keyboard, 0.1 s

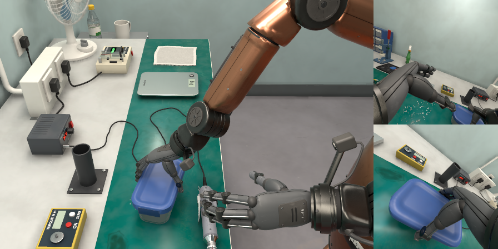R -66 618 595, -4 98 -17, -93 2 37, 81, tips 12 -17 100, 17 93 102, 3 94 103, -10 96 99. L 69 393 372, -60 33 73, 80 12 59, 81, tips 13 10 103, 18 -89 104, 3 -89 105, -11 -90 102. Camera 681, 0 60 80, 100 0 0

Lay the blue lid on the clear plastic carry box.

R> f1 thumb 1 -1 0
